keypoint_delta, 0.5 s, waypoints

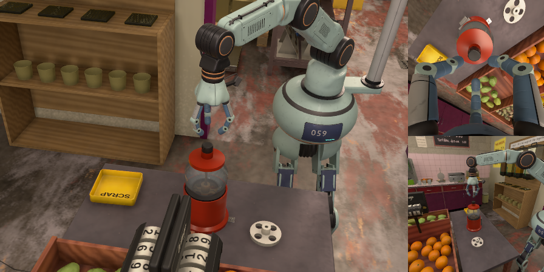R 40 684 1051, -1 100 0, 17 1 -98, 47, tips 0 -32 146, 27 15 147, -27 15 147. Camera 1786, 2 56 83, 100 -3 0

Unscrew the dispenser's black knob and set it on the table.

R496540503539500500461500500t500500500i500500500m500500500
